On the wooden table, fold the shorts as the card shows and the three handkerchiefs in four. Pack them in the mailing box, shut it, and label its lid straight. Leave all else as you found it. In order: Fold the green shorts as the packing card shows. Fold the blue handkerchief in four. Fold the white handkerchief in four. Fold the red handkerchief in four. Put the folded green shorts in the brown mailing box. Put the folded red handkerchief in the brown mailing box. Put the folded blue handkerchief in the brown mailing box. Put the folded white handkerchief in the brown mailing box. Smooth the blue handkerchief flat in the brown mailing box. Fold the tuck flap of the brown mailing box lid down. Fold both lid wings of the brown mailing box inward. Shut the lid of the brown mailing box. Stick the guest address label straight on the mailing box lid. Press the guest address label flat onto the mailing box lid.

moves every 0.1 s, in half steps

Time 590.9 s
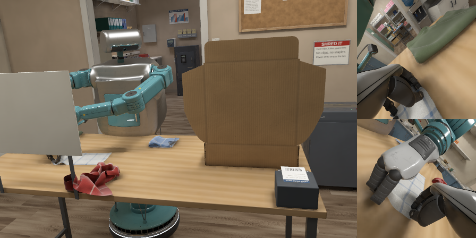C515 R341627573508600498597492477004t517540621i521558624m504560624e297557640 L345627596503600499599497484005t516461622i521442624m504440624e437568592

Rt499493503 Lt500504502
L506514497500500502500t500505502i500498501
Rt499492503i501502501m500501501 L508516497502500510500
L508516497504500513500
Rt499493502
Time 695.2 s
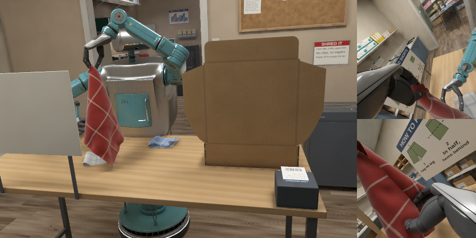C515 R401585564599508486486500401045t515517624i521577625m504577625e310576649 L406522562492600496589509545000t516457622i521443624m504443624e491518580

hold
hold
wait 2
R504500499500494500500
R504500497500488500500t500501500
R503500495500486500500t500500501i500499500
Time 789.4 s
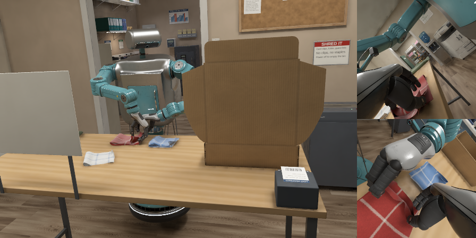C515 R432621623459591504590541486025t515527624i521567625m504567625e379558671 L436622649450587504586550492026t515473624i521433625m504433625e545580669

R524496498t500498500i500501500m500501500 L524496496t500501500i500499500m500499500
R518484497 L520484499
R514470498t500498500i500502500m500502500 L512470498t500502500i500498500m500498500
R510462498 L510462498
R506462501 L508460499e512472498
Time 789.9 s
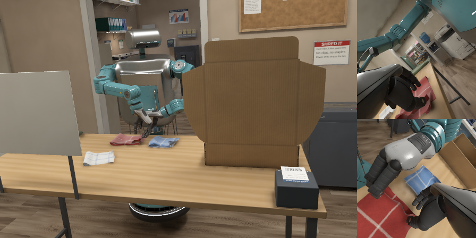C515 R437616623459591503590541486028t515525624i521569625m504569625e383555671 L440616649450587504586550492029t515475624i521431625m504431625e549576671

R492460499 L506462499e510474496
R475460498 L502462500e505480495
R467462497 L500462500e505482495
R467462499 L500460500
R469462499 L500462500
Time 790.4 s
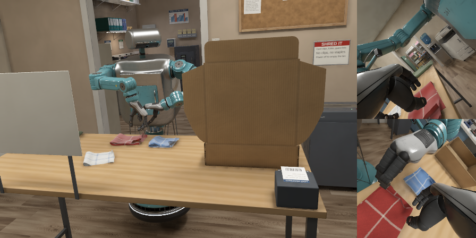C515 R431605623459591503590541486029t515525624i521569625m504569625e377550670 L441606649450587504586550492030t514475624i521431625m504431625e551570670

R471464499 L498464500
R480478499 L500476500
R492490499e494488501
R500498500
hold
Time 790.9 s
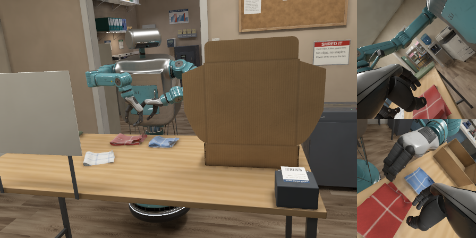C515 R427600622459591503590541486029t515525624i521569625m504569625e373546670 L441600649450587504586550492030t514475624i521431625m504431625e552568669

hold
hold
R488498504495512493500t500499500i500501500m500501500 L507496495500496498500t501501500m500499500
R475494506492524487500t500498500i500502500m500502500 L516492489500492498500t501502500i500499500m500498500
R465490510490530486500 L520490487499490496500
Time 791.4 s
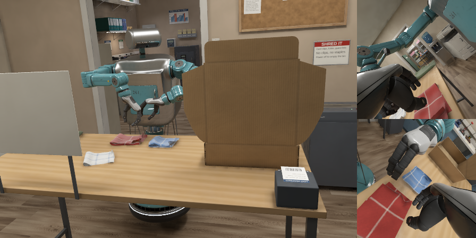C515 R425600623464593504591536478030t515524624i521570625m504570625e367547671 L443600647451587503587549495031t515476624i521430625m504430625e553567670

R467490509490530486500t501498500i500502500m500502500 L520492485501490496500t500502500i500498500m500498500
R469490509489528484500 L522492484501490496500
R469492509491528483500t500498500i500502500m500502500 L522492484499490496500t500502500i500498500m500499500
R469492509491530485500e437496525 L520490487499490496500
R469490509490530486500t500498500m500502500 L520490487501490496500t500502500i500498500m500498500
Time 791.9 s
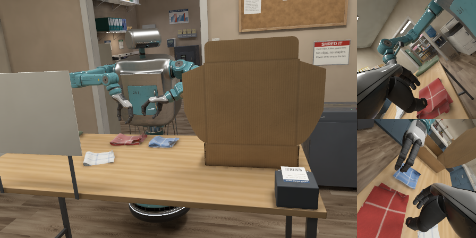C515 R417597625478598502585520451036t515522624i521573625m504573625e348547676 L449597643454589499589546503035t515478624i521428625m504428625e556562673

R469490509490528486500m500501500 L522490484501490496500
R471490511489528484500t500498500i500501500m500501500 L522490484499490496500t500502500i500498500
R469492511489530484500m500501500 L520492487499490496500
R469492511490530486500t500498500i500502500m500502500 L520492485501490496500t500502500m500499500
R469492509490528486500 L520490485501490496500i500499500
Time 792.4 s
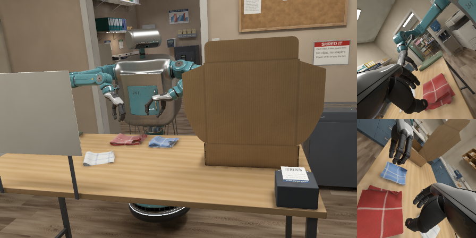C515 R409595628493600495568501426040t515519624i521574625m504575625e334548685 L455595639458591495590542512040t515481624i521426625m504426625e559558676

R469492509490528486500t500498500i500502500 L522490484499490496500t500502500i500498500m500498500
R469492511491530485500m500501500 L522492486499490496500
R471492511491530485500t500498500i500502500m500501500 L522492486501490496500t500502500m500498500
R471492511489530484500m500501500 L520492485501490494500i500499500
R474494512490528486500t500498500i500502500m500502500 L517492483499490496500t500502500i500499500m500498500
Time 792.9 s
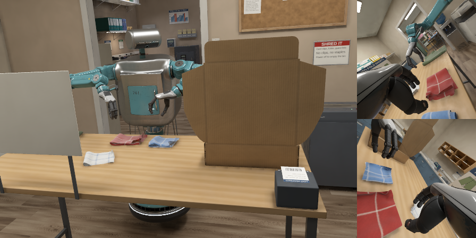C515 R401592630505599486544485412044t515517624i521577625m504576625e324552693 L461593635463592492590538521044t515483624i521423625m504423625e561555679

R486498516491530493500 L501494484500492498500i500499500
R501500518492534499500t500498500m500502500 L485498482500492500500t500502500i500498500
R509500519492534501500e517506483 L474500480500490500500m500499500
R511500520492534501500t501498500i500502500m500501500e524502476 L472500478498490502500t500502500i500498500m500499500
R510500523492534501500m500501500 L472500480498490502500m500499500
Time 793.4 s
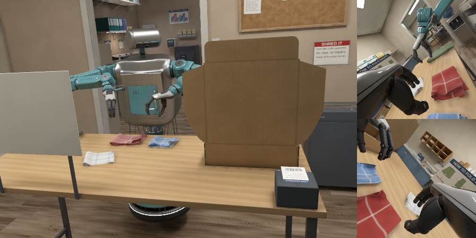C515 R401592635502597478519478404048t515515624i521578625m504579625e326555692 L457592630463592488588538528048t515485624i521422625m504422625e559557675

R512502522492534503500t500498500m500502500 L474502480498490502500t501502500i500498500m500498500
R511502520492534503500 L474500480498490502500
R511500520492534503500t500498500i500502500m500502500 L474500480500490502500t500502500i500498500m500498500
R509500521492534501500 L474500480500490500500i500499500
R511500520492534501500t500498500m500501500e555508465 L472500480498492500500t500502500i500499500m500498500e480508477
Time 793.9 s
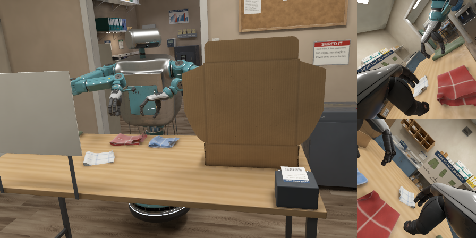C515 R404592641492595471486470406053t515513624i521581625m504581625e337558684 L449592624464592484584540536053t515487624i521419625m504419625e554561669

R511502520492534501500m500501500e559490464 L472500480498492502500i500499500
R513500520492534503500t500498500i500502500m500502500e564432457 L474500480498490502500t500502500i500498500
R514500522492534503500e574380457 L474500480500490502500
R509498521492536503500t500498500m500502500e588370469 L474500480500490502500i500498500m500498500
R507500519492536501500e592392483 L474500480498490500500t500501500
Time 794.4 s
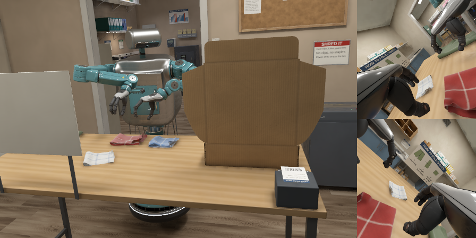C515 R406592646481593468461463416057t515511624i521583625m504583625e355539674 L443592619463591481581541542056t515489624i521417625m504418625e547564663

R509500519492536501500i500502500e592416491 L474500480498490500500t500502500i500498500
R509500519494536501500m500501500e589438498 L474500480498490502500i500499500
R509498519494532501500e577458501 L475500482498492502500
R506498513496520501500e547480502 L484500488
R503498504498508500500e518494501 L493498495500498500500
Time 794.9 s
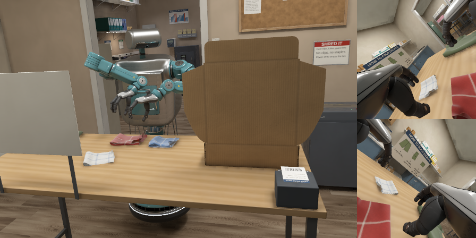C515 R408592650471591468440457432059t515510624i521584625m504584625e375524673 L437592614464591478577542548059t515491624i521416625m504416625e541568659

R500500500
hold
hold
B500500498
B502502490
B505505479
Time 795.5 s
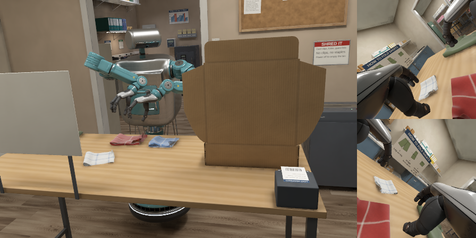C515 R407592650471590469438457434059t515510624i521584625m504584625e375524674 L435592614464591478578542547060t515491624i521416625m504416625e540568657

B508508469
B511510459
B513512450
L500500500 B515513443
B516514436
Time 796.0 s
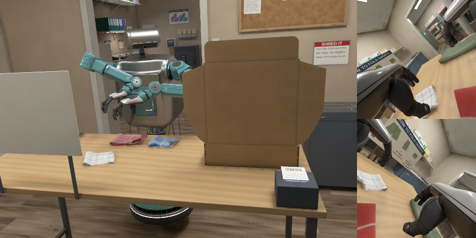C515 R394592650466591474428457445059t515510624i521584625m504584625e367524679 L416592609461591485584542533060t515491624i521416625m504416625e527568634

B518516431
B519517427
B520517424
B520517423
B520517424
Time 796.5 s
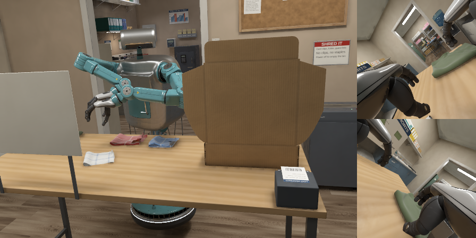C515 R373592654460591485415458468059t515510624i521584625m504584625e355524690 L382592609458591496590542508060t515491624i521416625m504416625e496568602

B519516426
B518516430
B517515435
B515513441
B513512448
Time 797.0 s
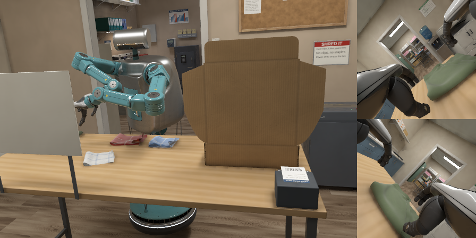C515 R357592663458591495410458489059t515510624i521584625m504584625e347524703 L355592617458591507590542486060t515491624i521416625m504416625e460568581

B511510457
B508508467
B506505477
B503503487
hold
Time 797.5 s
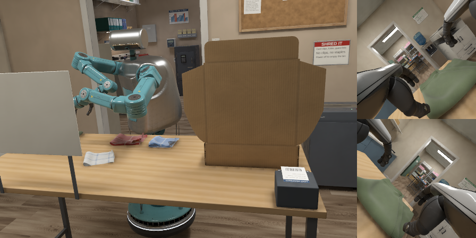C515 R348592669458591501409458501059t515510624i521584625m504584625e345524709 L340592624460591512587542474060t515491624i521416625m504416625e442568575

hold
hold
hold
R485522494500502488500i500499500m500499500e480524515 L485522505496498488500t500499500i500501500
R470544489498506478500t500501500m501500500e460554531 L471544509494496479500t500498500i500502500m500501500
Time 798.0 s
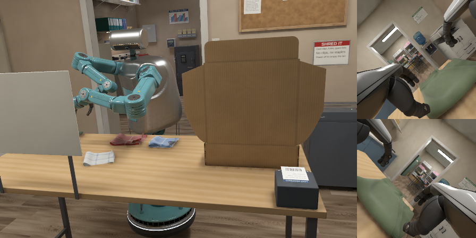C515 R348594669460592501408460502059t515510624i521584625m504584625e343526710 L340594624462592511588539474059t515491624i521416625m504416625e441569575

R459556486498506474500i500498500m500498500e468538530 L463554510494496475500t500495500
R461554486498506474500t500502500i500497500m500498500e480514526 L463554510492496475500t500498500i500502500m500502500
R466550487498506474500t500505500i500497500 L467552509492496475500t500496500i500502500
R466552489498506474500t500502500i500499500 L467552509492496477500t500500501i500501500
R476548492497504482500m500499500 L479546506495498485500
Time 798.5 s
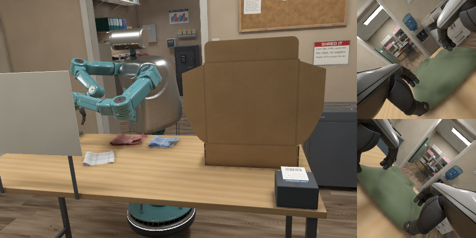C515 R339608665484599502402483508053t515513624i521581625m504582625e336534717 L331608627484599504595516475053t515487624i521419625m504418625e424571582

R491538497 L492538501t500501500
R502534500 L502534500
R502534500 L502536502
R500536500 L500536500
R500532500e504514489 L500532498
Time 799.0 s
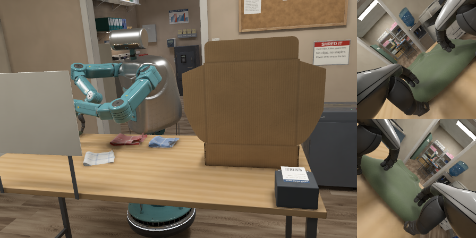C515 R338617665486599501401486509053t515513624i521581625m504581625e336541717 L330617627487599504596514475054t515487624i521419625m504418625e423575584

R500520500e503506493 L500520500
hold
hold
hold
hold
R500506500 L500506500
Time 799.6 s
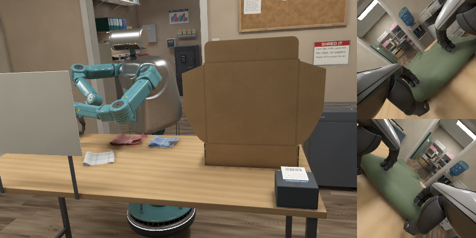C515 R338621665486599501401486509053t515513624i521581625m504581625e336542716 L330621627487599504596514475054t515487624i521419625m504418625e424577584

R500512500 L500512500
R500516500 L500516500
R500516500 L500514498
R500514500 L500514500
R500514500 L500514500
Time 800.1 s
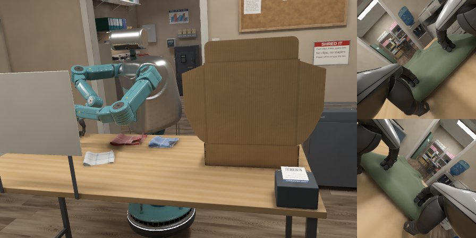C515 R338624665486599501401486509053t515513624i521581625m504581625e336545716 L330624627487599504596514475054t515487624i521419625m504418625e424578585

R500514500 L500516500
R500514500e500518500 L500516500
R500512500e498518502
Rt501499501 Lm501501500
Rt501498501i500500501
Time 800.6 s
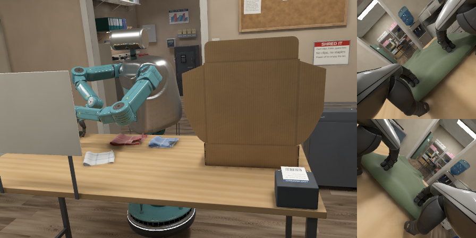C515 R338626665487599501401487509053t514514624i521582625m504581625e336547716 L330625627486599503596514475054t515488624i521419625m504418625e424579585

hold
Rt501497501 Lt501500501
Ri500499500
Rt501501500 L500514500500498498500t501498500i500501500
R496514501502500498500t501506500i500496500m500498500 L498514500499498496500t501493500i500504500m500502500
R494514501t502513498i500492499m500496499 L496514501499500496500t501486498i500509499m500504499
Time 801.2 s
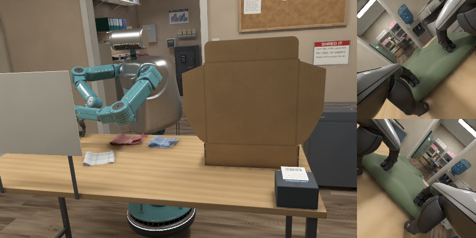C515 R338626665488599501401488509051t514514624i521580626m504581625e336547717 L330626627488599503596512476052t515487624i521420625m505419625e423579585

R492514501t502522496i499486498m500492499 L494514501t502476496i500515498m500508499
Rt502524496i499486498m500492499 L494514501500500502500t502476495i500515497m500509498
R498510502t502519495i499485497m500491499 Lt501484496i500514497m500509499
R500510502502498502500t500506499i500490499 L502510500500500500500t500497500i500507499m500505500
R496510503t499496502i500496500m500497501 L500510498t499506503i500502501m500502502
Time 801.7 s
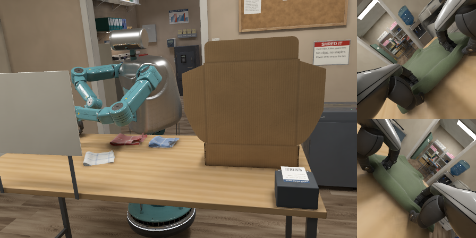C515 R336626665486599501401486509016t517538620i520568624m504571624e336547717 L328626627486599503596514476019t517464621i521432623m504429623e422579586

R498510502500500500500t499492503 L498510498500500500500m500500501
R498510502500500500500t499490503i500501501m500501501 L498510500t499507502i500498501m500499501
R496510501t499491502i501502501m500501501 L498512500500500500500t499506501m500499501
R496510501502500500500t499493501i501503501 L496510499500500500500t499506501i500497501
R496510501t500493501i501504501 L498512498500500500500t499506501i500497501
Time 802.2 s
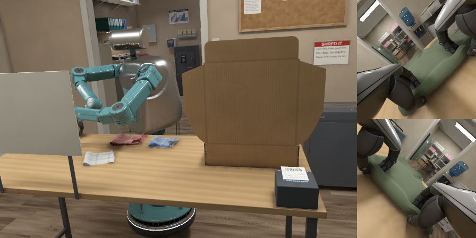C515 R336626665484599501402484509026t515528623i521568625m504570624e336547716 L328626628484599504596516476028t516473624i521431625m505430624e423580586

R496510503500500500500t500493501m500501501 L498512498t499506501i500496501m499499501
R498510502t500492501i500504501 Lt499506501
Rt499492502i500504501m500502502 Lt499507501i500497501
Rt499491502i500504501
Rt499491502 Lt499507501m500498502
Rt499490502i501504501
Rt499490501 Lt499508501
Rt499489501 Lt498508501
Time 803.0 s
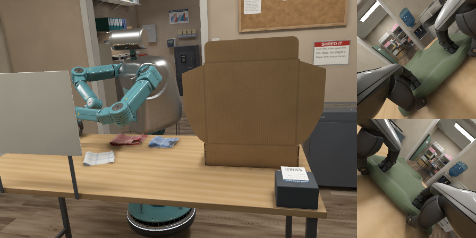C515 R335626665483599501402483509031t515525624i522572626m504570626e336547716 L327626628484599504596517476031t516476624i521429626m504430626e422580586

Rt499491501i500500499m500500501 Lt499505501i500501500m500499500
R500514500i500499499 Lt499503501i500502500m501500500
R498514500502500500500t499493501i500498500m500499500 L500514498500500500500t499502501i500503500m500502500
R498514500502500502500t500499500i500498500m500499499 L498514498500500502500t500499500i500503499m500501500
R496514503503500504500t501511498i499493499m500496499 L498514498502500502500t500490498i500508498m500504499
R494514503501500504500t502521494i499487496m500493497 L496516499503500504500t501480494i500514496m500507497
R492514503501500506500t502525492i499484495m500491497 L494514499501500504500t502473491i499516495m500509497
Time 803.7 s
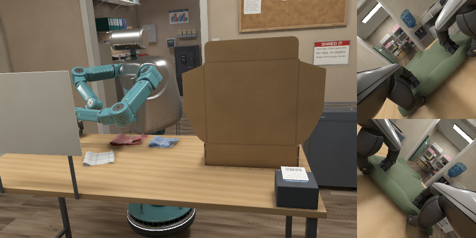C515 R335626665481598501402481509019t516532623i521566625m504566624e336547716 L327626628482598505595519476020t516469623i521436624m504434624e423581586

R496510501501500506500t502519493i500486496m500492498 L496512499501500504500t502479493i499514496
R496508503503500506500t501514495 L500510498501498506500m500505499
R494510503503500506500m500495499 L498510498501498506500i500511496m500504499
R494510503501500506500t500513496i499490497m500495499 L498512498501500506500t501489496i500512496m500505499
R494510503501500508500t500514495i499489497m500494499e502520498 L498512498501500508500t501488496i500513496m500505499
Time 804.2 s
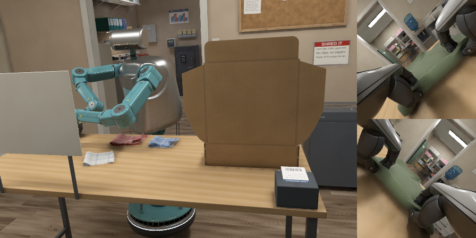C515 R334626665475597502404475509006t517539621i521560623m504561623e337548714 L326626628475597506594525476004t517459620i521440624m504439623e425582587

R494510503502500510500t500515495e502526500 L498512498503500508500m501506499
R494510503502500512500t500515494i500488496m501493498e504526497 L496512499504500510500t500487495i499514495
R496510501502500512500t500516494i500488496e505526495 L496512499502500512500t500486495i499514495m500506498
R496508501501500508500i500487495m501493498e504522497 L498510498501500508500m500506498
R496504503m500493498e499516504 L498508498i500515495
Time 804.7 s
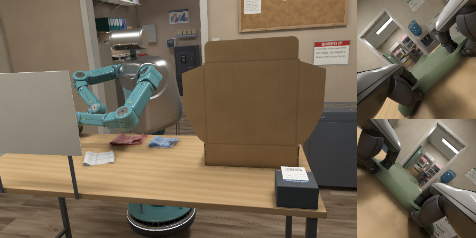C515 R333626665466594502406466508005t518540621i521560624m505560623e338554713 L325626628467594508591534476003t517458621i521440624m504440624e428585587

Rt500517493e499510504 Lt501486494m500507498
R496504503502500500500 L500508498t501485494
Ri499487495m500492497 L500508498i499516494
Lm501507497
Lt500484494
Ri500486495
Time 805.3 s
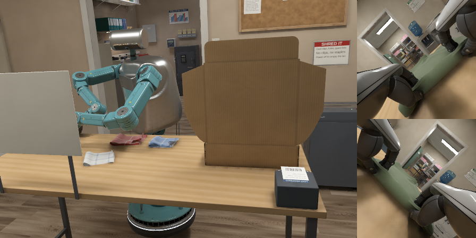C515 R333626665465594503407465508004t518540622i521559624m504559624e338554714 L325626628466594509591535477003t518458622i522440625m505441625e428585587

Lm500508497
Rt500517493 Lt500484493
hold
Rt500518493 Li498517494
R498504500 L500506500
R496494501 L498498500
R494484503 L496488499t500483493
R494480503m501492497 L496480499i499517493
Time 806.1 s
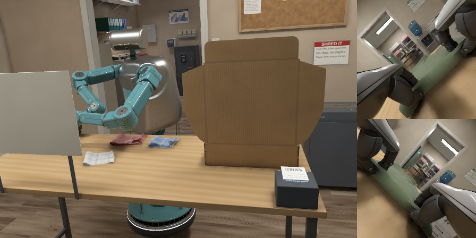C515 R332624665465594503407465508003t518540622i521559624m504558624e337553714 L324624628467594508591534477003t517459622i521441625m504442625e428585586

R496478501 L496476501
R496476501 L496476501t501482492m500508497e495484493
R496476501t500518492i499485495 L496476501
R498478500 L496476501
R498478500m500492497 L496478501
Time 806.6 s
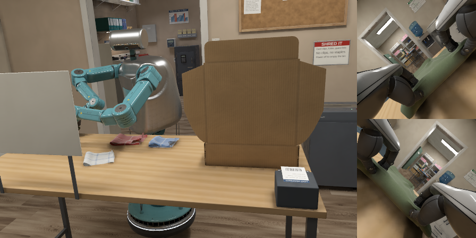C515 R331618665466594503407465508003t518540622i520559625m505558624e336549716 L323618628467594508591534477003t518459622i522441625m503442625e426581585

R496476501t500519492i500485494 L498478500i498517493
R496480501 L498480500m501508496
R498488500m500492497 L498488500t501481492
R500496500i499485494
hold
Rt500520492 Lt501481492
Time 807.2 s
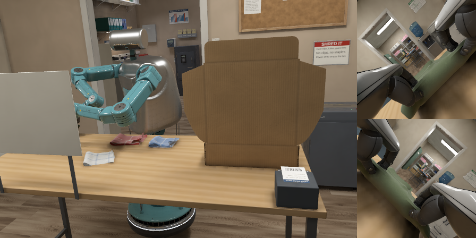C515 R331614666466594503407465508003t518540623i520559625m505557625e335547717 L323614629467594508591534477002t517459622i519441625m504442625e425580585

Ri500484494 L500498500i501518493
R496488501m500492497 L496486501
R488468502501502496500t500520491m500491496 L490468502498502498500
R485456505501502494500t500521491 L486456502497502496500
R485454505501500494500i499484493e491464522 L485454505497502494500
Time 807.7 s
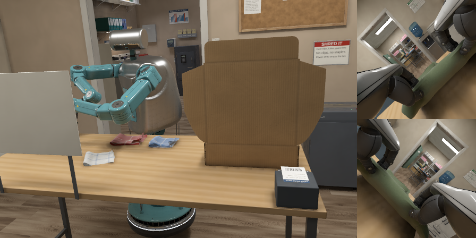C515 R329607666468595504406468509003t518540623i521558625m504557625e334543720 L321608629469595507591532475003t518459622i522441625m504442625e423576584

R484454503501500496500e493462519 L485454505497504494500
R484454503501500496500 L485452505497504496500
R484454503501500494500 L486454502497504496500
R482454503501500494500 L484452503497504496500
R484454503501500494500 L487454504497502494500
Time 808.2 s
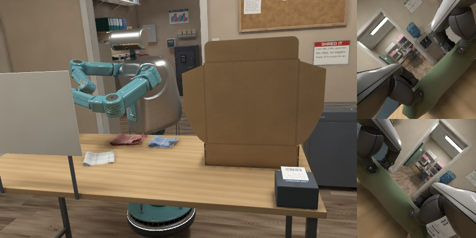C515 R324595667473596505404473508003t518540623i521558625m504557625e332535725 L317595630473596506592528471003t518459622i522441625m504442625e416569585

R487456504501498494500 L488456502497502492500
R486458502501496494500 L488456504497502492500
R486458502499496492500e502462522 L488456502499502492500e477462508
R486458502499496492500e506452521 L488456502499502494500
R488456504499496492500e506456521 L488456502497502494500
